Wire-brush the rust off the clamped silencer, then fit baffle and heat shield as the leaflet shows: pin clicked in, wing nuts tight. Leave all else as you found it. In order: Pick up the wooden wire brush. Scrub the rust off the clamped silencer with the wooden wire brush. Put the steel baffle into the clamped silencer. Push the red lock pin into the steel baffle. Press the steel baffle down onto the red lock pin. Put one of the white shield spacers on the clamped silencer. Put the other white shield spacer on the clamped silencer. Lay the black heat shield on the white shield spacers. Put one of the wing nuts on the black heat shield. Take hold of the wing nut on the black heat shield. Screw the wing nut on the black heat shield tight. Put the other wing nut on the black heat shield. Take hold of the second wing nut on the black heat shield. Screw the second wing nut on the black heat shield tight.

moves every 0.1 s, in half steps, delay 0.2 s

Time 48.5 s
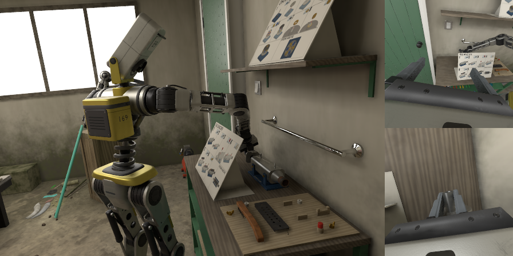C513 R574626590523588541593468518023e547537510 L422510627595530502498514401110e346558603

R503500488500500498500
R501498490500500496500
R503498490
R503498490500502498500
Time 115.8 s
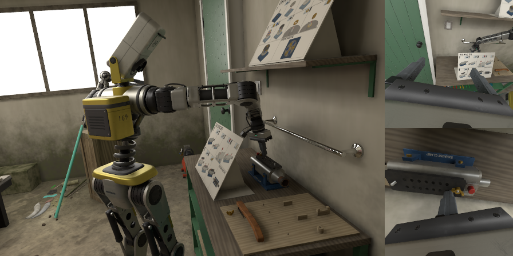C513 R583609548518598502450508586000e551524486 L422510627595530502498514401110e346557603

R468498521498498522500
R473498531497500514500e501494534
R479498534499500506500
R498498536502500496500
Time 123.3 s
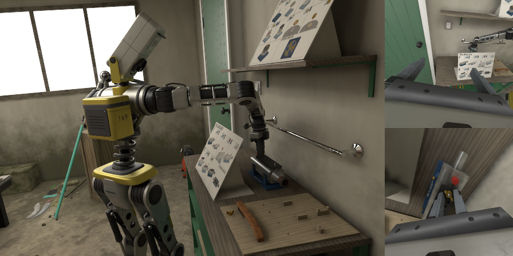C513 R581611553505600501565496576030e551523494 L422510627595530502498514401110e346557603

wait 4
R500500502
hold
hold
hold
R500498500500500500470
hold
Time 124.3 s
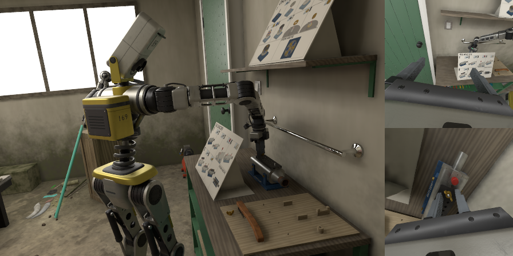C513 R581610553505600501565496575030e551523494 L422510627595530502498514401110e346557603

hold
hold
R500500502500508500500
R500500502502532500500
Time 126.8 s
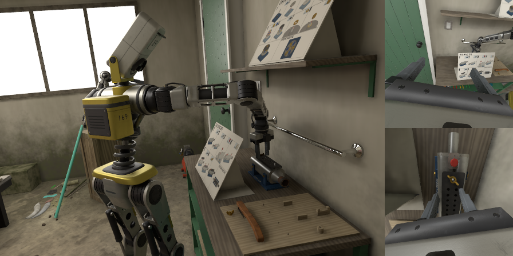C513 R579609541500600509587496550048e550523478 L422510627595530502498514401110e346557603

R474476438518470516500
R474476438516470517500
R473478434516468517500
R473480432516468519500
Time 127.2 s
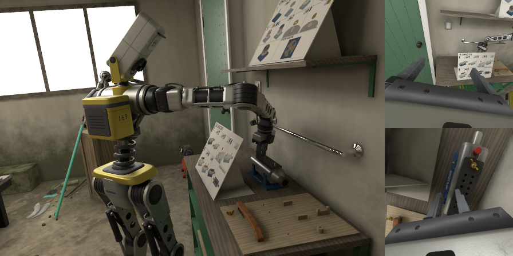C513 R573603527485597521574497567031e545524459 L422510627595530502498514401110e346557603

R477484428512468519500
R480486424510468519500e479508466
R480488422508466517500e479512472
R482490417506466518500
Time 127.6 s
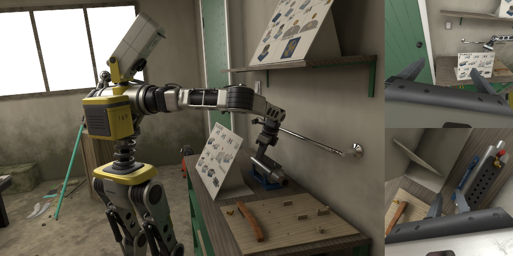C513 R568600512467591525557498582031e539525449 L422510627595530502498514401110e346557603

R484494415506464518500
R483500411504464516500
R481506411501464514500
R475516412499464512500
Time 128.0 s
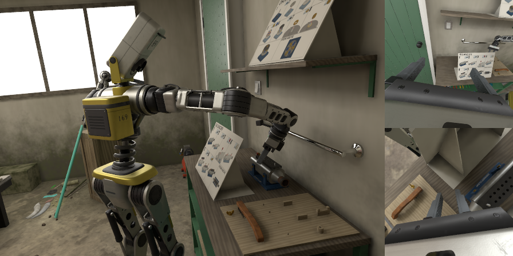C513 R564598494450585518534499594031e536527445 L422510627595530502498514401110e346557603

R467524415497462510500e491504489
R454532424497460508500e486506483
R441538435499462506500e482504478
R428544447500462504500e477502474
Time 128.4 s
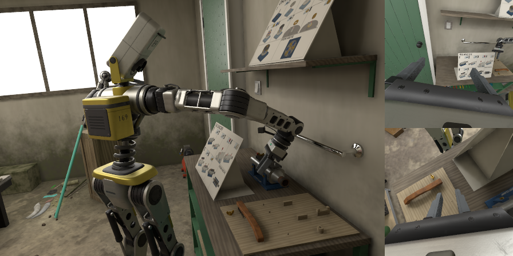C513 R557603475440580502506502600031e534527442 L422510627595530502498514401110e346558603

R421546458500462502500e475502474
R418548468500462500500
R417550474502462500500
R424552479502464500500e506482503
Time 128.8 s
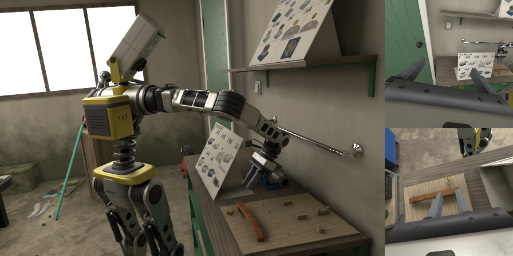C513 R543612467440579487481502598031e529527437 L422510627595530502498514401110e346557603

R438552486504468500500e524478520
R461544492502476500500e529486529
R481532496502484500500e527494525
R494518499e514496517
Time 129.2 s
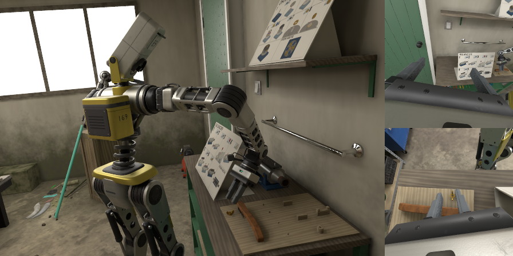C513 R527624462446579473455500589031e532524440 L422510627595530502498514401110e346557603

hold
hold
hold
hold
R500514502500506498500
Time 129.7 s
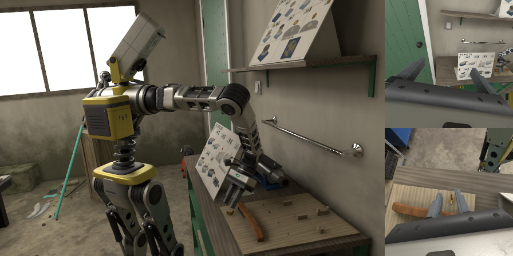C513 R526626462447580472452500588031e534524442 L422510627595530502498514401110e346557603

R500528504500514498500e522502524
R500532504
R500530502500504500500
R500524500
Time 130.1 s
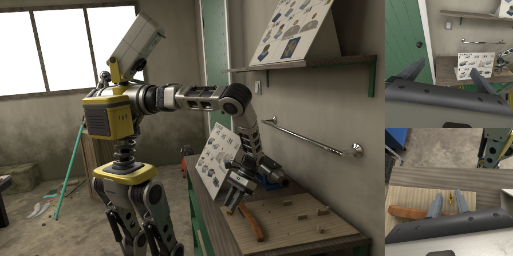C513 R526630463446580475458500591031e536524444 L422510627595530502498514401110e346557603

R498516500
R500508500
R500502500
hold
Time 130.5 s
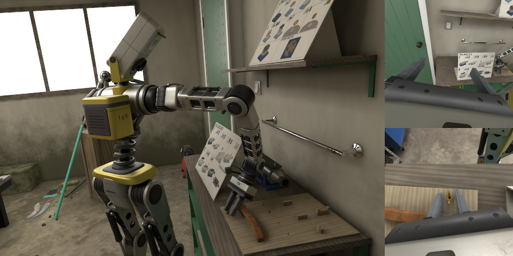C513 R526634463446580475458500591031e539525449 L422510627595530502498514401110e346557603

R500500500500500500469
R500500500
hold
hold
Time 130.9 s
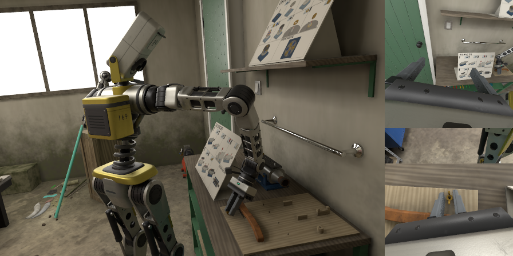C513 R526635463446580475458500591013e539526450 L422510627595530502498514401110e346557603

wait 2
R500480500500502500500
R502456502500506500500
R515434507498518500500
R531422513496528502500
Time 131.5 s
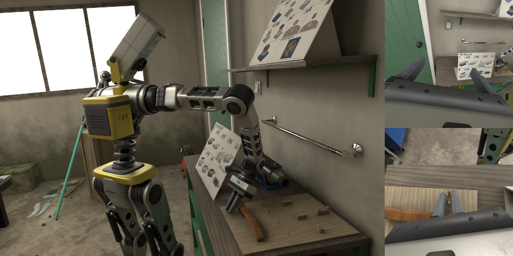C513 R526632463445580476459500591013e538525448 L422510627595530502498514401110e346557603

R544426522498534502500
R551440529498538500500
R552454535500538500500
R550464539500538498500
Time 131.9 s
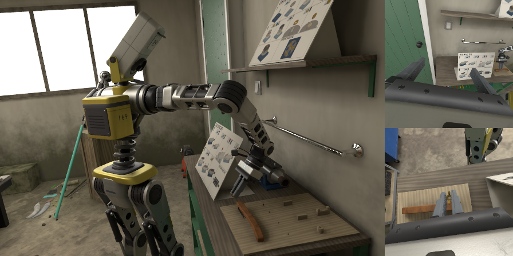C513 R533616466441580487479501598013e531521439 L422510627595530502498514401110e346557603

R546472538500538498500
R540476538502536496500
R538480538502536496500
R536482537500538496500
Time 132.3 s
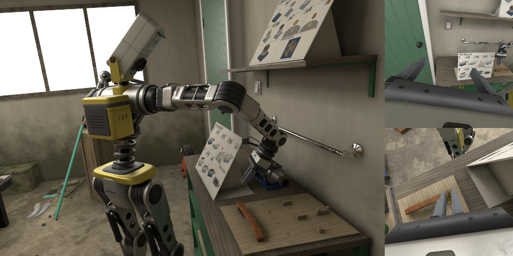C513 R545608475441581505511501599013e530521438 L422510627595530502498514401110e346557603

R534484535500538496500
R534484535502538496500
R531486533502536496500
R531488533500536496500
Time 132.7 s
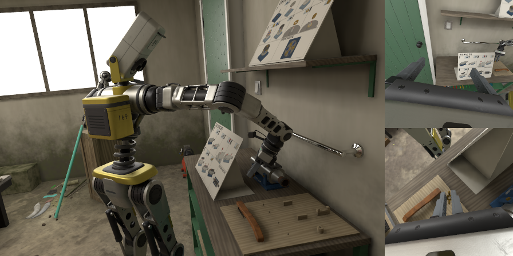C513 R552604483448582521538500592013e530521438 L422510627595530502498514401110e346557603

R529488533500538496500
R527488531500538496500
R527490531500538496500
R527490531500536496500
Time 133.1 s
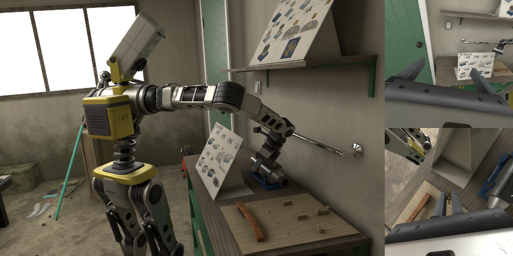C513 R559602490458584534563499578013e529520437 L422510627595530502498514401110e346557603

R527490531500536498500
R527490529500538498500
R527492529498538498500
R525490530500536498500e495504494
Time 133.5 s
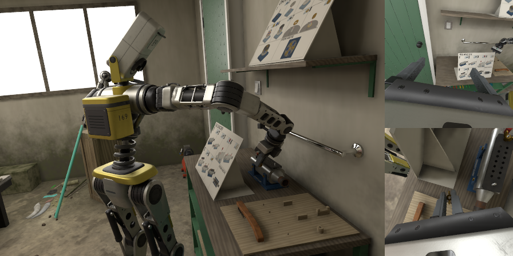C513 R565600497471585544582498558013e528520436 L422510627595530502498514401110e346557603

R525490530500536500500
R525492528500538500500
R527494529500538500500
R527492529502538500500
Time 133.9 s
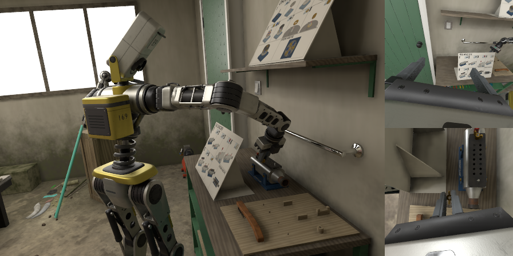C513 R570598503484585550594499533013e528520436 L422510627595530502498514401110e346557602

R525492528502538500500
R525494528502538500500
R525496528502536500500
R525496528502536500500
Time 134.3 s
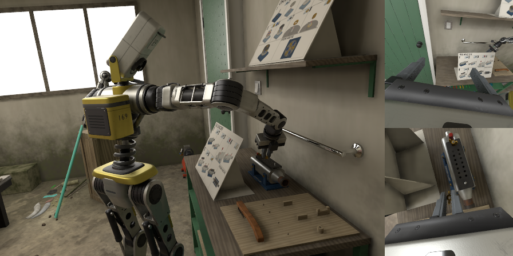C513 R576596509499585553600498505013e529518437 L422510627595530502498514401110e346557602

R525496526502538500500
R527498525504538500500
R526502523504538500500
R526506520504538500500
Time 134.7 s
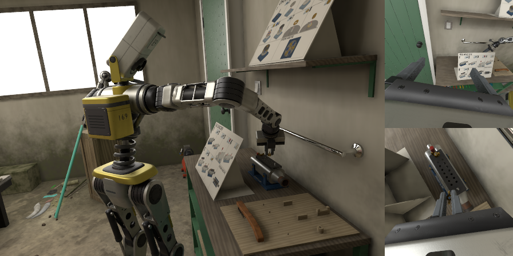C513 R581596515512584553598498481013e530517438 L422510627595530502498514401110e346557602

R524512516506538499500
R521520510506538499500e511506513
R518526502504538500500
R512528499504536500500
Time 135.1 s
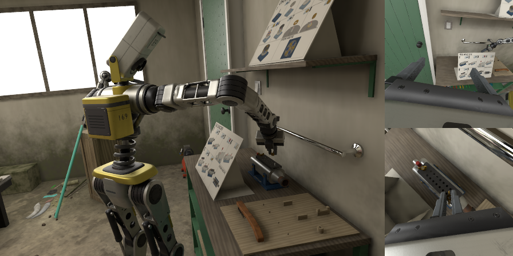C513 R587598519529582550587499451013e533517442 L422510627595530502498514401110e346557603

R508524499504530498500
R506518497504524498500
R504510498502514500500
hold
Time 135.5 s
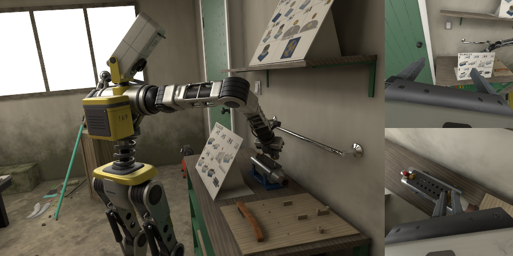C513 R589604519540580545574500433013e535518444 L422510627595530502498514401110e346557603

hold
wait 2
R500502500
R500506498
R500510498
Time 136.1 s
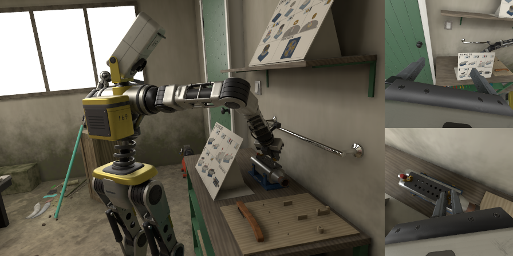C513 R589604518541580544573500431013e535519444 L422510627595530502498514401110e346557603

R500512498
R500512500
R500510500
R500510500
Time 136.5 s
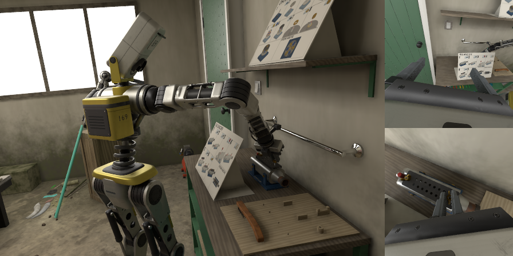C513 R589606518541580544573500431013e536519445 L422510627595530502498514401110e346557603

R500512500
hold
R502508500
hold
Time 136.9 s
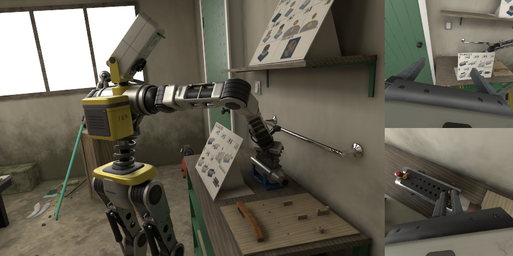C513 R589608518541580544573501432013e537520446 L422510627595530502498514401110e346557603

hold
hold
R502498500500500500512
hold
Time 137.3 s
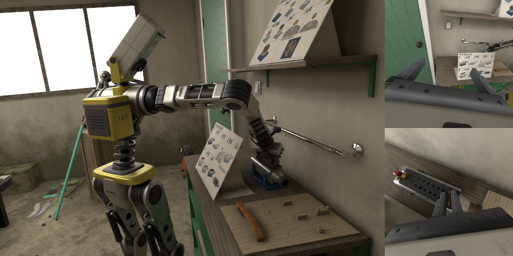C513 R589609518541580544573500432013e537520446 L422510627595530502498514401110e346557603

hold
hold
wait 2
R500492500487492495500
R500484500473484493500
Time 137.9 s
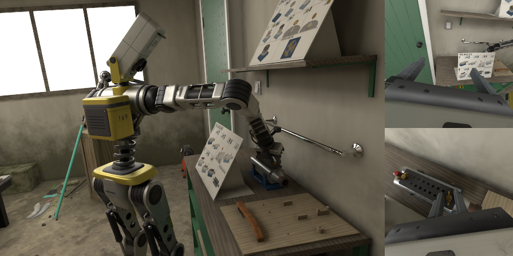C513 R589609518541580544573500432025e537520446 L422510627595530502498514401110e346557603

R500478500469478495500
R498480500470476501476
R492486505470476505500
R487494513473476507500
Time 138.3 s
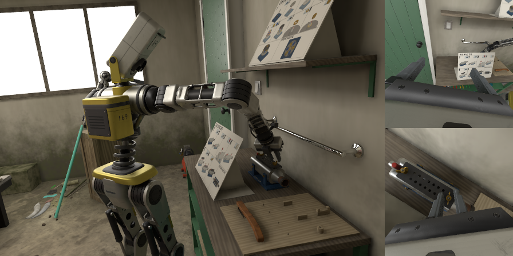C513 R589604518538587533582485445011e537520447 L422510627595530502498514401110e346557603

R486500518473474507500
R484506518472474505500
R487512513474474505500
R491520509476474502500
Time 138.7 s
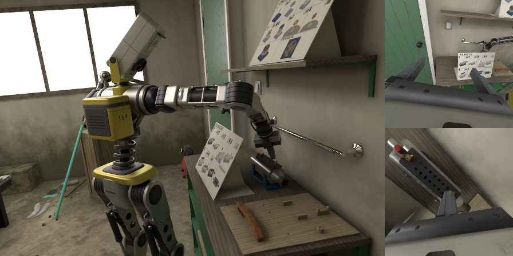C513 R586604521528594520591480465000e541523452 L422510627595530502498514401110e346557603

R494526505478472496500
R502526500479472492500
R516514498481472486500
R530502499484472481500
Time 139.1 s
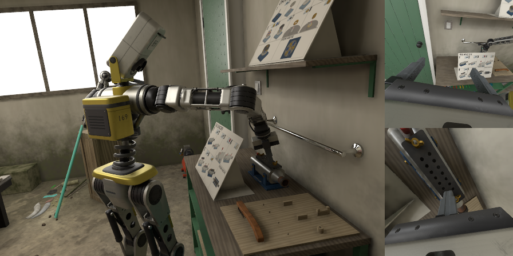C513 R585609522527596509596474489000e544526457 L422510627595530502498514401110e346557603

R536494496488472477500
R535494490490474477500
R526496477490474483500
R515498464489472491500
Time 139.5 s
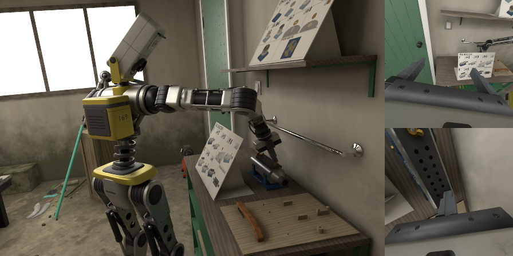C513 R592609522540591506591459512000e544527458 L422510627595530502498514401110e346557603

R504498459488472501500
R494502458485472510500
R481506472485472516500
R472510479486472519500
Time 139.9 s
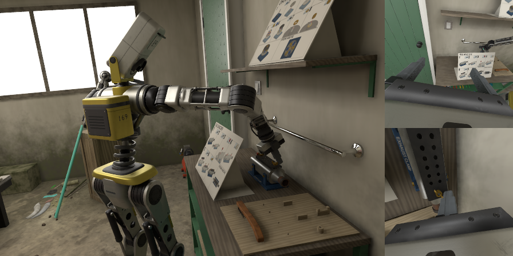C513 R593609514539592507585461534000e542524454 L422510627595530502498514401110e346557603

R465510487488470521500
R464502502490470519500
R465500516490468517500
R473500527489466515500
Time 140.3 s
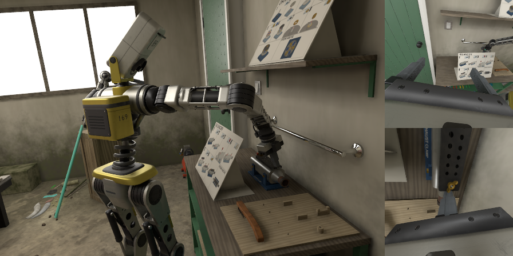C513 R586610511525597505580477555000e541523453 L422510627595530502498514401110e346557603

R483502534489466511500
R496500537490466505500
R510498537494464497500
R519496534495464490500
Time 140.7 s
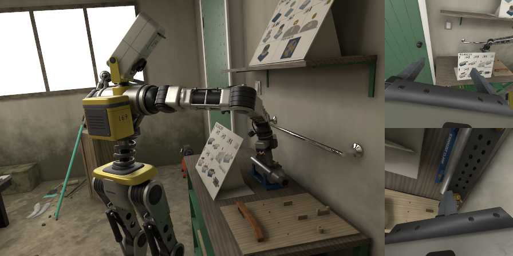C513 R582610517516599502565488575000e544527458 L422510627595530502498514401110e346557603

R528496523495466486500e510504519
R535498509494468484500e505496510
R540496496494468480500
R537494486494468480500
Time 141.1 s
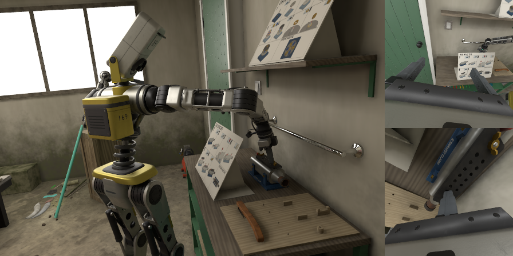C513 R587610523522597502545488589000e545528461 L422510627595530502498514401110e346557603

R524496476493470489500
R511498467494472499500
R504502459493474507500
R498504458491474513500
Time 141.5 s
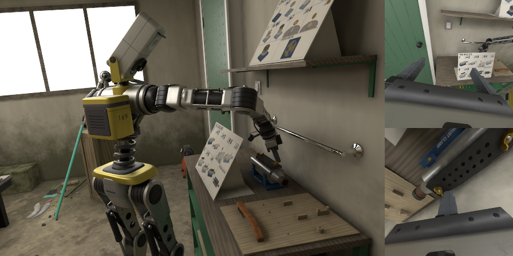C513 R593609518531595505519489598000e544526458 L422510627595530502498514401110e346557603

R481504468490474521500
R468502483491476527500
R461502492491476527500
R460502498493476527500
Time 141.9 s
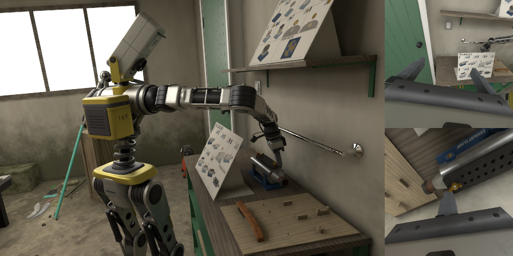C513 R590609512516599503501497600000e543525456 L422510627595530502498514401110e346557603

R467502513494478523500
R477500528496480517500
R484500538497480508500
R492500539498480502500
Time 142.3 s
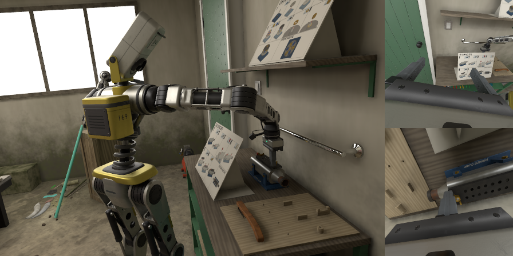C513 R583610514500600500485500599000e545527460 L422510627595530502498514401110e346557603

R508500535499480492500
R523500528500482482500
R532500523502484476500
R538498514501484472500
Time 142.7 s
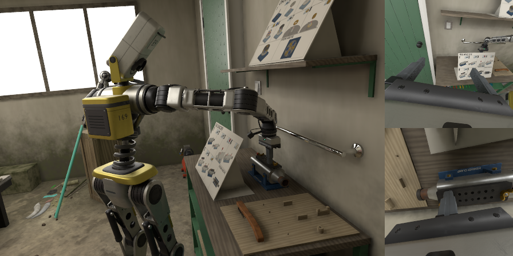C513 R584610521505600498471503596000e546529464 L422510627595530502498514401110e346557603

R536496498499486470500
R531498485499488474500
R521498484500492484500
hold
